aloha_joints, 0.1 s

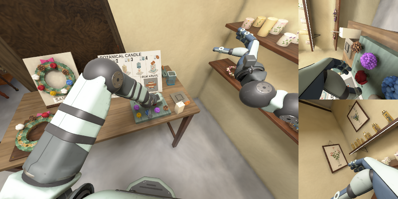R joints 143 64 44 131 -8 58 -7, 554 -208 498, 80 60 0, 55 -74 38, 81, tips 13 -10 103, 18 89 104, 3 90 105, -11 90 102. L joints 118 -12 16 91 4 23 -56, 603 28 83, 47 30 -83, -54 84 0, 45, tips 13 -11 104, 20 -68 105, 5 -69 105, -8 -34 55. Torso joints 766. Base. Camera 130 7 674, 63 7 -77, 11 -99 0
[2.051, -0.204, 0.287, 1.595, 0.074, 0.401, -0.972, 0.56, 0.013, -0.011, 0.104, 0.020, -0.068, 0.105, 0.005, -0.069, 0.105, -0.008, -0.034, 0.055, 2.493, 1.125, 0.774, 2.279, -0.133, 1.018, -0.114, 1.00, 0.013, -0.010, 0.103, 0.018, 0.089, 0.104, 0.003, 0.090, 0.105, -0.011, 0.090, 0.102, 0.766, 0.000, 0.000, 0.000]

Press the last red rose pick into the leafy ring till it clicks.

[1.991, -0.165, 0.326, 1.567, 0.102, 0.423, -1.028, 0.46, 0.013, -0.015, 0.104, 0.020, -0.063, 0.105, 0.005, -0.064, 0.105, -0.008, -0.034, 0.055, 2.495, 1.125, 0.777, 2.279, -0.125, 1.018, -0.108, 1.00, 0.013, -0.010, 0.103, 0.018, 0.089, 0.104, 0.003, 0.090, 0.105, -0.011, 0.090, 0.102, 0.766, 0.000, 0.000, 0.000]
